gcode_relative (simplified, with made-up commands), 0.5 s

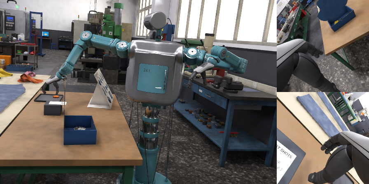R 185 -719 128, -15 -9 -98, 32 -95 3, 68, tips 15 6 124, 21 89 125, 4 89 125. L 385 300 343, 0 0 -100, -64 77 0, 96, tips 15 12 123, 21 -104 125, 4 -106 125. Base. Camera 1886 281 577, -96 -20 -20, -22 97 9

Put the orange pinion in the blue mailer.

T1 G91 G1 X0.0 Y0.0 Z0.0 A0.0 B0.0 C0.0 S68.1
M100 (base) -64.3 -29.5 0.0
